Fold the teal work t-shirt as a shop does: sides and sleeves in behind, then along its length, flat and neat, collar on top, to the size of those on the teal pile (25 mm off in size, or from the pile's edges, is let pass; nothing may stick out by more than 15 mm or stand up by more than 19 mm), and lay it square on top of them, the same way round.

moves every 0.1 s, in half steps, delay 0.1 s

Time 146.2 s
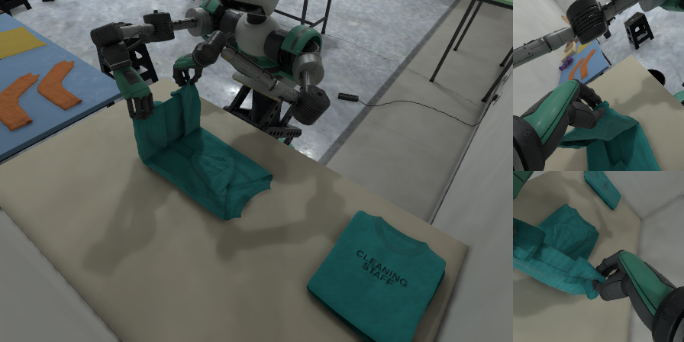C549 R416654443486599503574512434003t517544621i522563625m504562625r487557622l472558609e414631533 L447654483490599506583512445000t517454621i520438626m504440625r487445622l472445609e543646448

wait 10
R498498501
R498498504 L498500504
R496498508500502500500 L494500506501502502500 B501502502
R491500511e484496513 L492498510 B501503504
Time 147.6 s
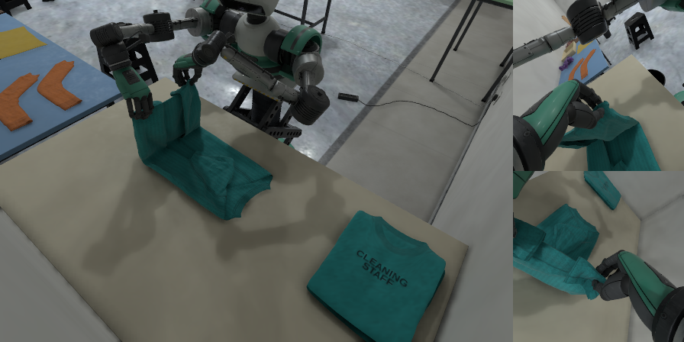C549 R416654444486599503574512434003t517544621i522563625m504562625r487557622l472558609e414631533 L447654483490599506583512445000t517454621i520438626m504440625r487445622l472445609e543646448

R489500512500502500500 L492498513500502500500e493492500 B502504505
R485498517 L489500517 B502505506
R481498522500504500500 L486498519500502500500 B503507507
R479500526 L483500521500504500500 B503507508
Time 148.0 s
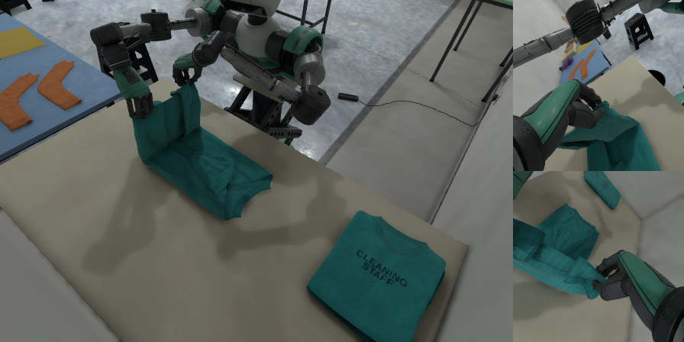C549 R416654443486599503574512434003t517544621i522563625m504562625r487557622l472558609e411631533 L446654483490599506582512445000t517454621i520438626m504440625r487445622l472445609e543645447

R477498530500504500500 L481498525500504500500 B504508509
R472500533500504500500 L478500529500504500500 B504509510
R468500536500504500500 L476500533500504500500 B504511511
R468500538502506499500 L475500534500506500500 B505511513
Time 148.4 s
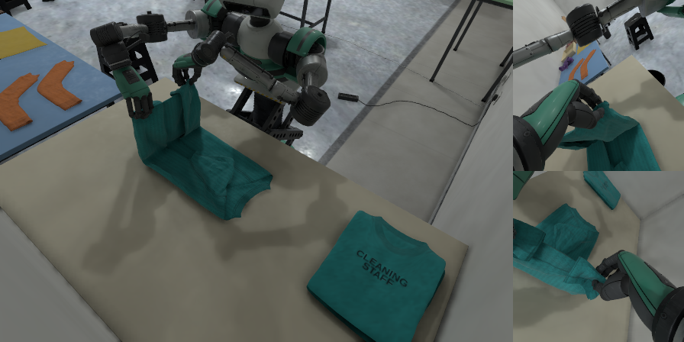C549 R416654444486599502574512434003t517544621i522563625m504562625r487557622l472558609e407633533 L446654483490599506582512445000t517454621i520438626m504440625r487445622l472445609e542644445

R467498544502506499500 L474498537501506502500 B505512514
R463500546500506500500 L471498539501506502500 B505513514
R460500548500506500500 L469498540500506500500 B506514515
R460496548500506500500e469502547 L468498543500506500500e461486510 B506514516
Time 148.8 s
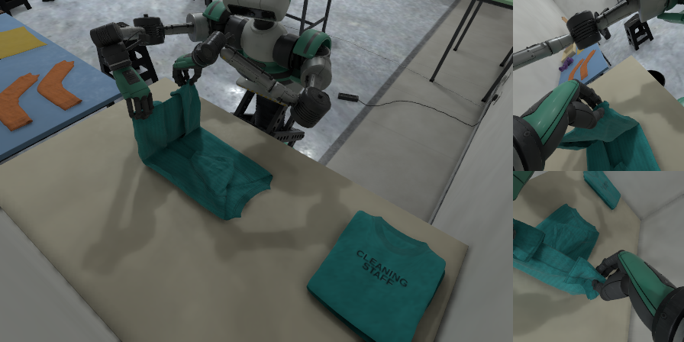C549 R416654444486599503574512434003t517544621i522563625m504562625r487557622l472558609e404635533 L446654483490599507582512444000t517454621i520438626m504440625r487445622l472445609e542644443

R459498549502506499500e471500551 L468500543500506500500 B506514516
R456500553500506500500 L468500546500506500500 B506514516
R456498556500506500500 L465498548499506503500 B507515517
R455500554502508499500 L465500548499506503500 B507516518
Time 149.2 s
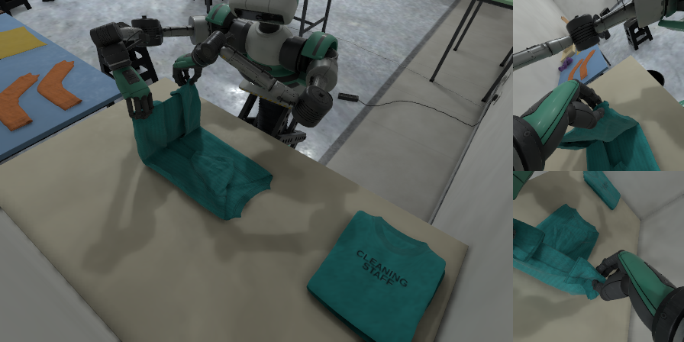C549 R416654444486599502574512434003t517544621i522563625m504562625r487557622l472558609e402636532 L446654483490599507582512444000t517454621i520438626m504440625r487445622l472445609e542641440

R456500553503508501500 L466498547500508500500 B507516518
R456500553501506502500 L465498545500508500500 B506515518
R456496556500506500500 L465500548500506500500 B506515517
R454498557500508500500 L464500551500506500500 B506516517
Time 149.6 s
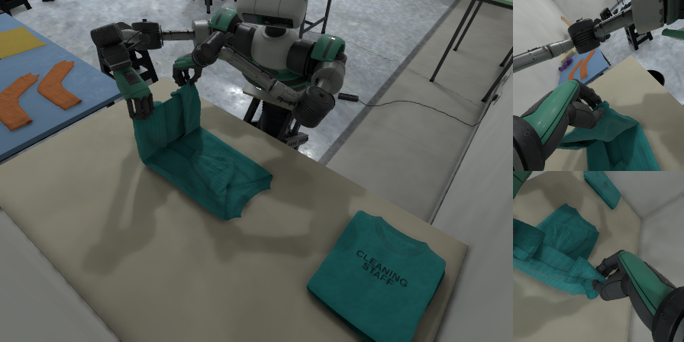C549 R416654443486599503574513434003t517544621i522563625m504562625r487557622l472558609e402639531 L447654483490599506582512444000t517454621i520438626m504440625r487445622l472445609e543640439

R455500554500508500500e483502554 L466498549501506502500 B507516517
R457500551500506500500e486500551 L467498544501506502500 B507515517
R459498549502506499500e488502551 L468500543500506500500 B506514517
R460500551502506499500 L467500544500506500500 B506514516
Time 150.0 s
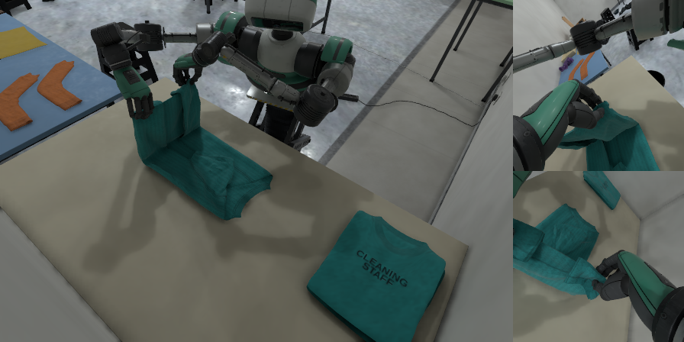C549 R416654443486599502574512434003t517544621i522563625m504562625r487557622l472558609e404640530 L447654483490599507582512445000t517454621i520438626m504440625r487445622l472445609e543639438

R461498550500506500500 L468498543498506501500e464488522 B506513515
R463498546500506500500 L471498539498506501500e467488522 B505513514
R464500543500506500500 L474500537501506502500e470492520 B505512514
R467498541500504500500 L476498536501506502500e470496520 B505512513
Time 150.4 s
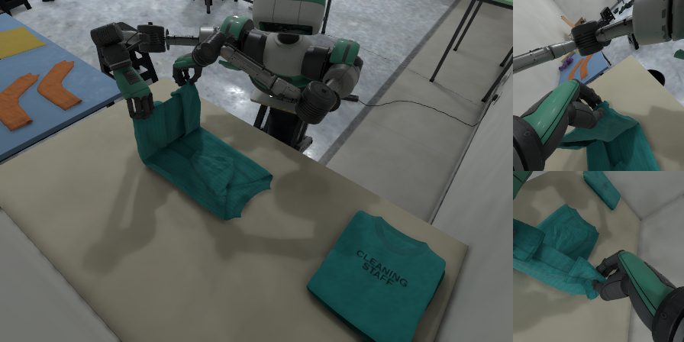C549 R416654444486599503574512434003t517544621i522563625m504562625r487557622l472558609e406641530 L446654483490599506582511445000t517454621i520438626m504440625r487445622l472445609e544636439

R470498537500504500500 L476500533500504500500 B505511512
R471498532500504500500 L478500529500504500500 B504510511
R474498529501504502500 L482498527 B504508510
R478500529503504501500 L482498524500502500500 B503507508
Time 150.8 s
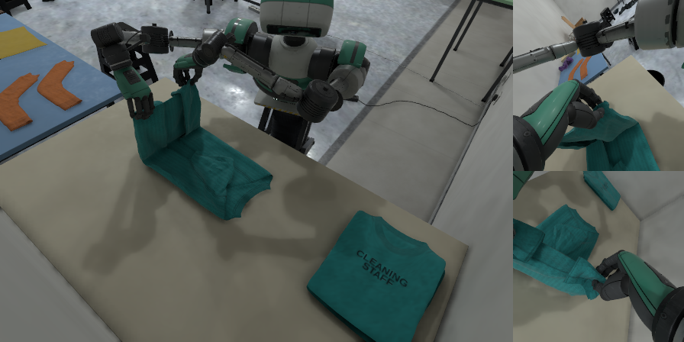C549 R416654443486599502574512434003t517544621i522563625m504562625r487557622l472558609e410641529 L447654483490599506582512445000t517454621i520438626m504440625r487445622l472445609e545636439

R481500525502504499500 L483500521500504500500 B503506507
R485498520 L487500516 B502506506
R488498515500502500500 L492498513 B502505505
R492498510 L494498509 B501503504
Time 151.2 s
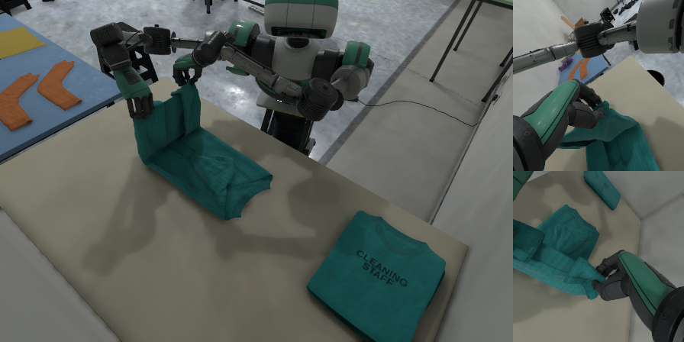C549 R416654444486599503574512434003t517544621i522563625m504562625r487557622l472558609e412642528 L447654483490599507582512444000t517454621i520438626m504440625r487445622l472445609e546635441

R494498506 L496498508 B501502503
L496500505500502500500
R499500503
hold
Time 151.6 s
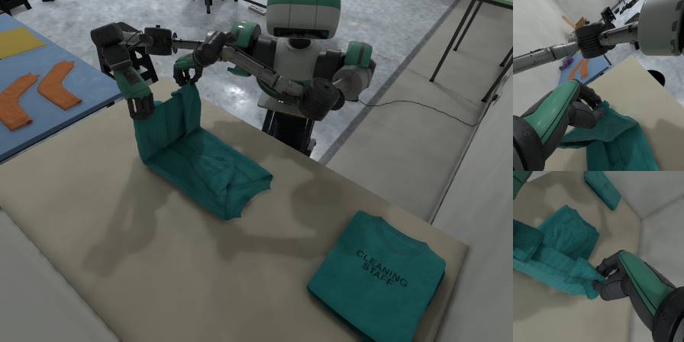C549 R417654443486599503574513434003t517544621i522563625m504562625r487557622l472558609e412642528 L447654483490599507583512445000t517454621i520438626m504440625r487445622l472445609e546635441

hold
hold
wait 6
R507498496 L505500497
R511500491501500502500 L512500492501500502500e517494489
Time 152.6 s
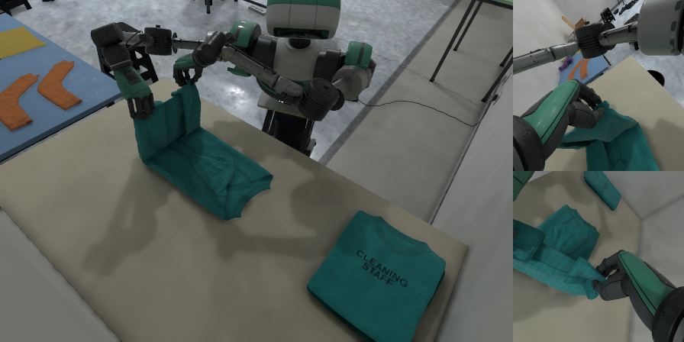C549 R417654443486599503574513434003t517544621i522563625m504562625r487557622l472558609e412642528 L447654483490599507582512445000t517454621i520438626m504440625r487445622l472445609e546635441

R514500488 L517500489502502503500e523490484
R517500486503498501500 L517498486e522492486
R519500485504498502500 L519500485501502502500e523496484
R519500485504500502500 L520500484502500503500e527496482
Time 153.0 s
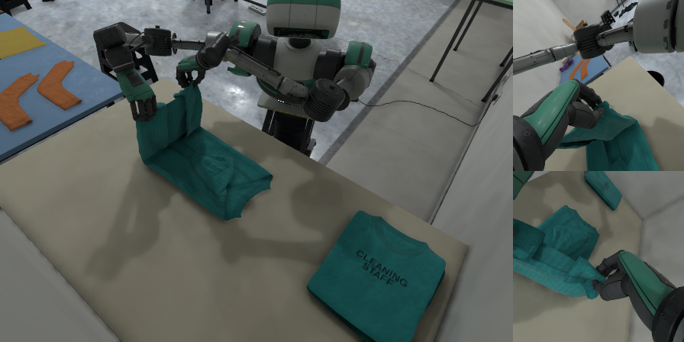C549 R419654441485599504574514435003t517544621i522563625m504562625r487557622l472558609e413641525 L449654481489599508582514444000t517454621i520438626m504440625r487445622l472445609e550634438

R522500483504498502500 L522500483502502503500e529494483
R524500482 L524500482502502503500e535484484
R523500480504498502500 L524502482502502503500e539486483
R523502480 L525502481505502504500e532500483
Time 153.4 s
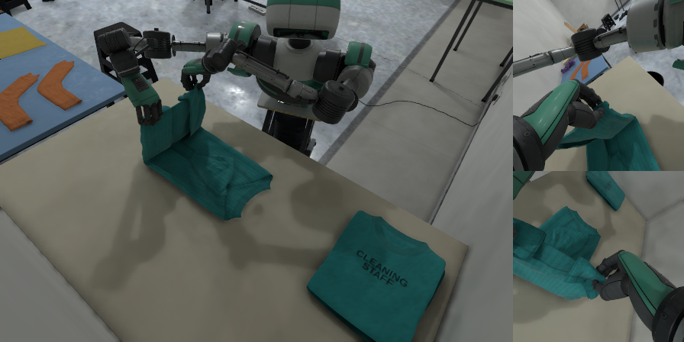C549 R424655437484598507575517436003t517544621i522563625m504562625r487557622l472558609e413641520 L454655477486599509581516443000t517454621i520438626m504440625r487445622l472445609e557632434

R526504478504500502500 L526504478
R526504478505500504500 L526504478502500503500
R528506477505498504500 L526506478503502505500
R528508477504498502500 L528508477503502505500
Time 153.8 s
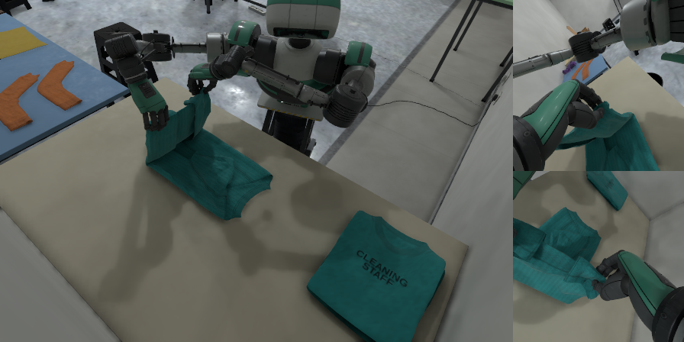C549 R429656433482598510575521437003t517544621i522563625m504561625r487557622l472558609e414640515 L460656472484598512580520443000t517454621i520438626m504440625r487445622l472445609e564633431

R528514477504498502500 L529514476503502505500
R528518477505498504500 L528518477503502505500
R529522476505498504500 L528522477505502504500
R529524476505500504500 L529524476505502504500
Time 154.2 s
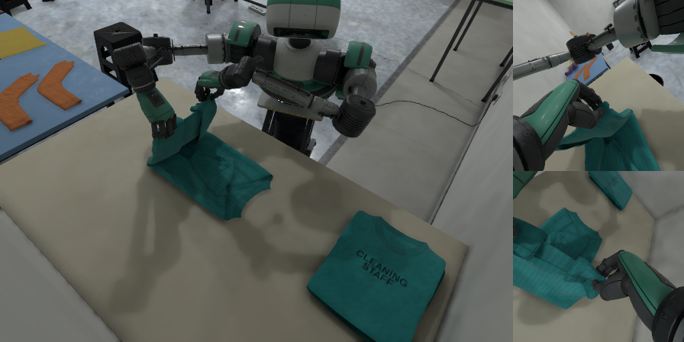C549 R435659428479597514576525439003t517544622i522562625m504561625r487557622l472558609e416641508 L466658467480597514578525443000t517454621i520438626m504440625r487445622l472445609e571639427

R528528477505500504500 L530528477503502505500
R529530478505498504500 L529530478503502505500
R529532478505498504500 L528532477503502505500
R528534477505500504500 L528532477505502504500
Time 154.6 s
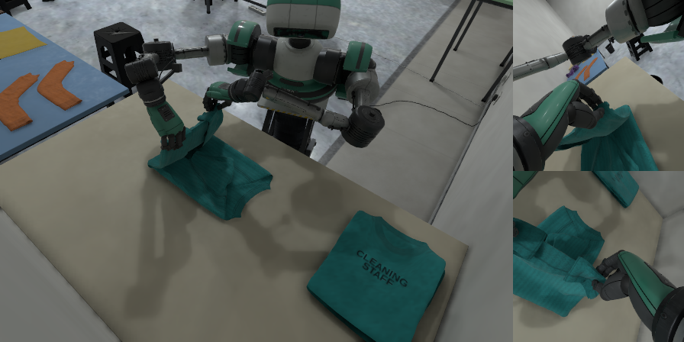C549 R441665423477596517575529441003t517544622i522562625m504561625r487557622l472558609e418642502 L472665463476596518576529442000t517453621i520438626m504440625r487445622l472445609e579647425

R528532477503500505500 L526532478505502504500
R526530478503500505500e512500475 L526532478503500505500
R525530481504500507500e512498478 L526530478503500505500
R525528481503500505500 L525530481503500505500
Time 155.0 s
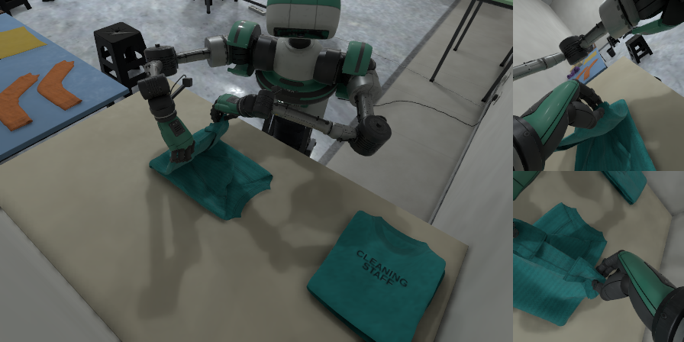C549 R447672418473594521574534442003t517544622i522562625m504561625r487557622l472558609e421643496 L477672458473594521574534443000t517453621i520438626m504440625r487445622l472445609e587655425

R525528481503500505500 L524530482505500504500
R524528482503500505500 L523528480503500505500
R522530483503500505500 L524528482503500505500
R520530484503500505500r500498499 L522528483503500505500
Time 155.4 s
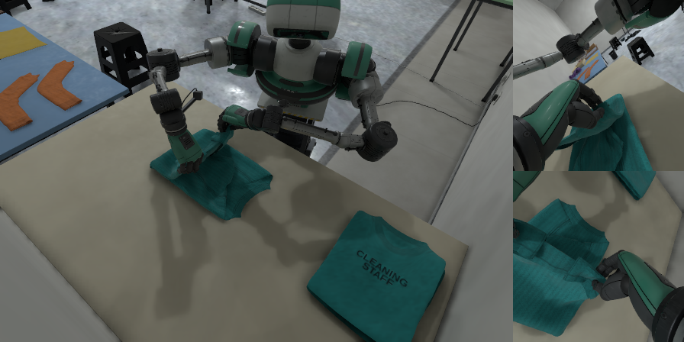C549 R452678414469592524573539443003t517544622i522562625m504561625r487557622l472558609e424644491 L483678453469592524573539444000t517453621i520438626m504440625r487445622l472445609e594662426

R520528484503500505500 L520530484503500505500
R520526484503500505500 L519528485505500504500
R519526485503500505500 L519526485505500504500
R516526487503500505500 L517526486503500505500e521514510
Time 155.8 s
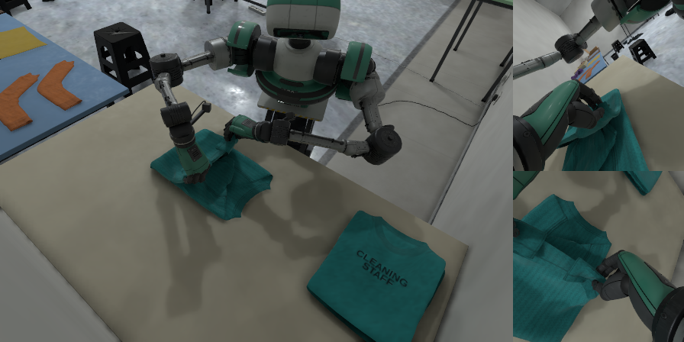C549 R457685410466590526571543445003t517544622i522562625m504561625r487557622l472558609e428646486 L487685450466590526572543445000t517453621i520438626m504440625r487445622l472445609e600668428

R514524488502498503500 L516526487502500503500
R514522488502498503500 L514522488502500503500
R515522490502500503500 L514522488502500503500
R513520491502500503500 L512520489502500503500
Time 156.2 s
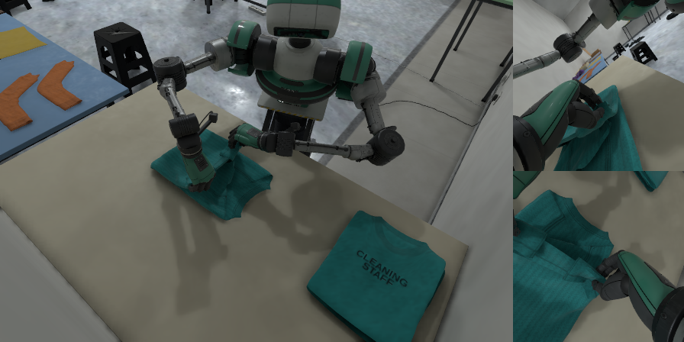C549 R460690408463589528570546446003t518543622i522562625m504561625r487557622l472558609e431647482 L491690447463589528570546446000t517453621i520437626m504440625r487445622l472445609e604671430

R512518492502500503500 L512518492502500503500
R509516492 L512518492
R510514493501500502500 L510514493501500502500
R507512496502500503500 L507512496502500503500
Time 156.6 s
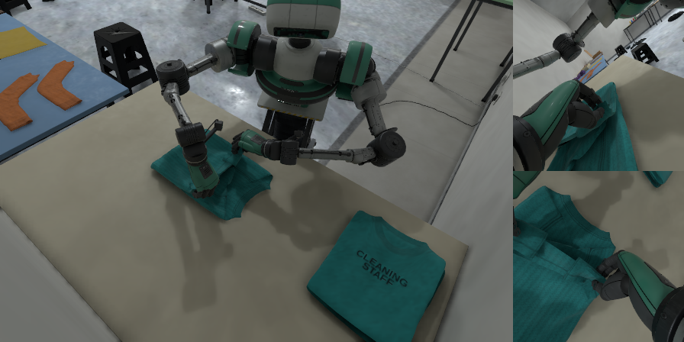C549 R462694406462587530569549447003t517543622i522562625m504561625r487556622l472558609e434648480 L493694445461587530569549447000t517453621i520437626m504440625r487445622l472445609e607674432

R503506498 L503506498
R502502499 L502502499
hold
hold
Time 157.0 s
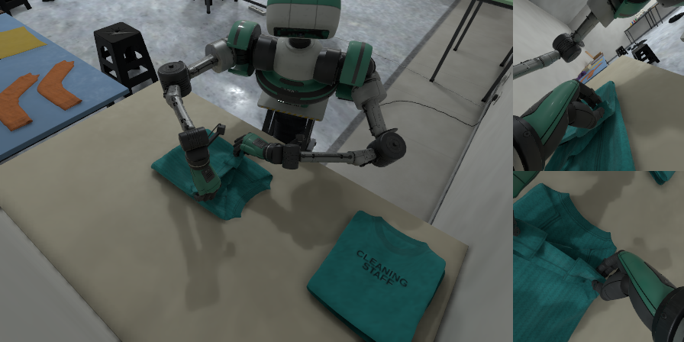C549 R463696405460586531569550447003t517543622i522562625m504561625r487556622l472558609e435649478 L494696444460586530568550447000t517453621i520437626m504440625r487445622l472445609e608676433

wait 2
R502500499 L502500499
R506500498 L505502497
R508502497 L508504494
R508504494501500502500 L509504496501500502500
R508506494 L511504495
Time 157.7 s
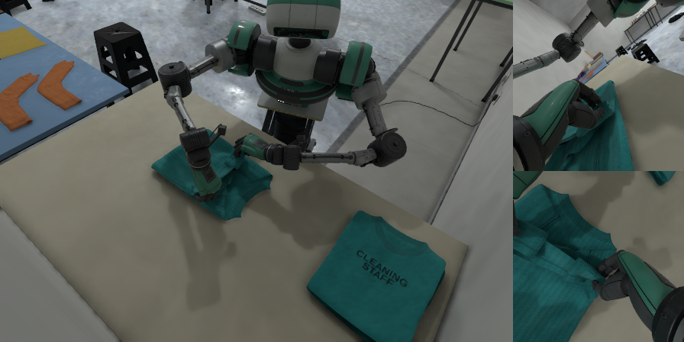C549 R464696405460587531569550447003t517543622i522562625m504561625r487556622l472558609e435649478 L495697444460586530568550447000t517453621i520437626m504440625r487445622l472445609e609676433

R509504496501500502500 L510504493503500501500
R511504495 L510506493
R510506493501500502500 L510506493501500502500
R508506494 L511504495
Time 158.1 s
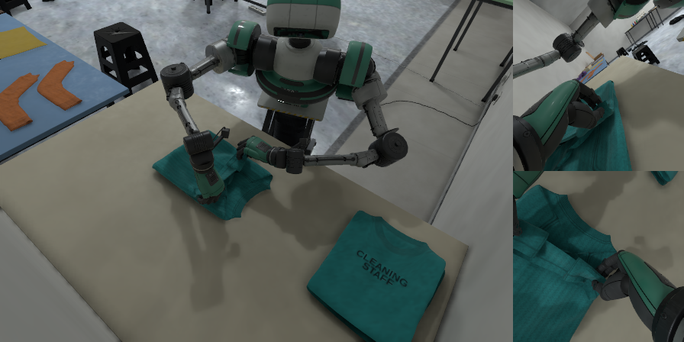C549 R466698403459586531568551448003t517543622i522562625m504561625r487556622l472558609e437649476 L497698442459586532568552448000t517453621i520437626m504440625r487445622l472445609e611677434

R509504496499500503500 L511504495501500502500
R508502497 L508504494
R506502498 L505502497
hold
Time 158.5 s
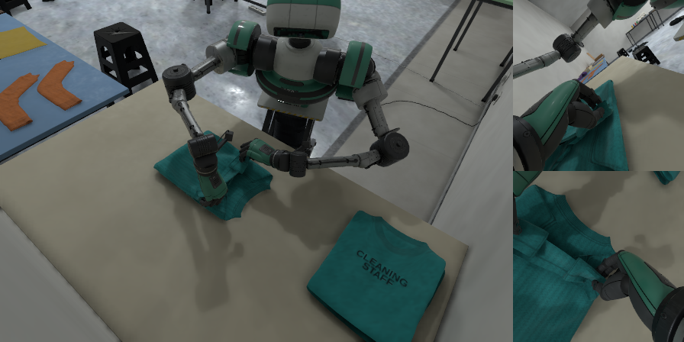C549 R468699402458585531567552448003t517543622i522562625m504561625r487556622l472558609e439650475 L499699441458585532567553448000t517453621i520437626m504440625r487445622l472445609e612678435

L501500502
R500498500
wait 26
R502498499 L502498499
R502498499499500498500t500515493i499487496m500495498r500503500l500503501 L502498499499502498500t501488494i500516494m501505497r500497500l499496501
